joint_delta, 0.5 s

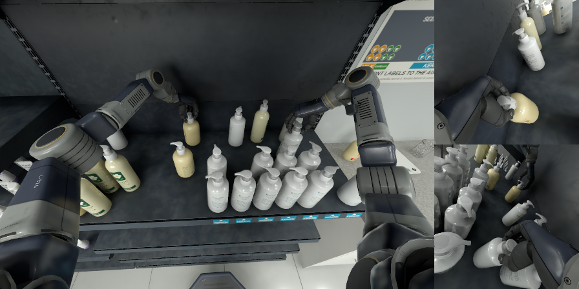R joints 42 73 -37 48 76 -103 -71, 580 -344 168, -1 0 -100, 35 94 0, 25, tips 15 27 124, 22 67 126, 4 66 125, -12 62 121, -27 64 109. L joints 15 86 -76 36 97 -63 -35, 704 88 150, 0 0 -100, -64 77 0, 23, tips 15 -29 123, 21 -68 125, 4 -65 125, -13 -62 122, -28 -64 109. Torso joints 832. Base. Camera 116 -6 594, 69 -3 -72, -5 -100 0

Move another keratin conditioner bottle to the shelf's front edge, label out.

R545489494572510512585485t506542479i498473490m501486495r500498500l500498500 L581511480605499508575485t506461481i499526491m500514495r500500500l500500500
